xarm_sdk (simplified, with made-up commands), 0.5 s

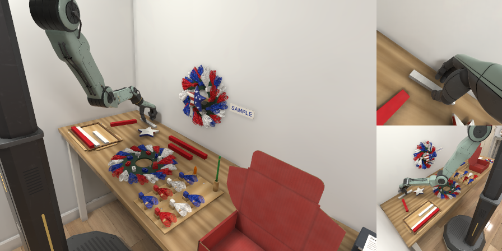R 691 290 838, 9 -1 -100, 99 -9 9, 34, tips 20 29 148, 30 83 150, 8 83 150, -14 48 80. Camera -251 -872 1479, 70 59 -41, 66 -75 6
arm.set_servo_cartesian([691.5, 289.7, 837.8, 174.9, 0.0, 84.6])
arm.set_gripper_position(254)
arm.move_thumb(19.7, 29.3, 148.1)
arm.move_index(30.4, 82.8, 149.6)
arm.move_middle(8.4, 82.9, 150.1)
arm.move_ring(-13.5, 48.4, 80.1)

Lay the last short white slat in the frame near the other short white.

arm.set_servo_cartesian([692.4, 288.9, 819.9, 177.2, 0.2, 83.9])
arm.set_gripper_position(49)
arm.move_thumb(19.7, 36.9, 148.7)
arm.move_index(30.4, 72.4, 150.2)
arm.move_middle(8.3, 73.8, 149.6)
arm.move_ring(-13.7, 48.4, 80.4)
